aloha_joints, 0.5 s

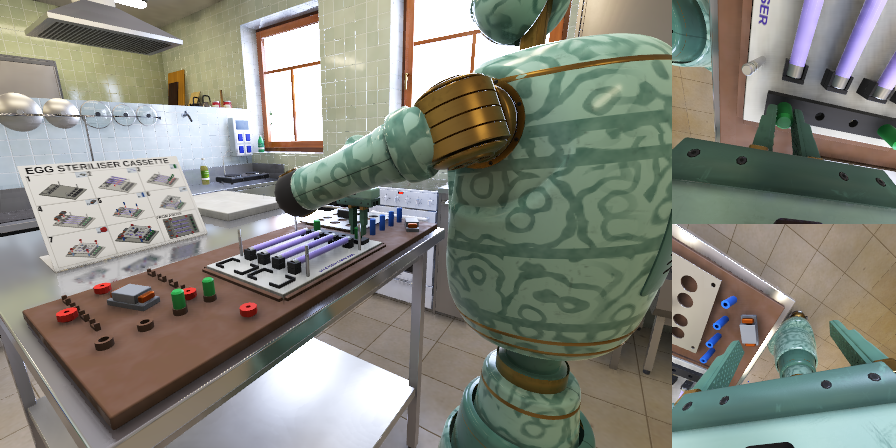R joints 138 64 -124 112 -106 106 -136, 426 -338 212, 0 0 -100, -57 -82 0, 110. L joints 74 15 -72 96 115 -130 42, 449 27 67, 0 0 -100, 99 17 0, 19. Torso joints 337. Base. Camera -160 669 323, 71 -65 -26, -68 -73 -3
[1.285, 0.259, -1.250, 1.682, 2.012, -2.266, 0.734, 0.18, 2.414, 1.114, -2.169, 1.953, -1.856, 1.850, -2.376, 1.00, 0.337, 0.000, 0.000, 0.000]

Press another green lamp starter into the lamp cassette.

[1.319, 0.264, -1.256, 1.690, 2.054, -2.273, 0.751, 0.31, 2.413, 1.114, -2.169, 1.953, -1.856, 1.849, -2.376, 1.00, 0.338, 0.000, 0.000, 0.000]
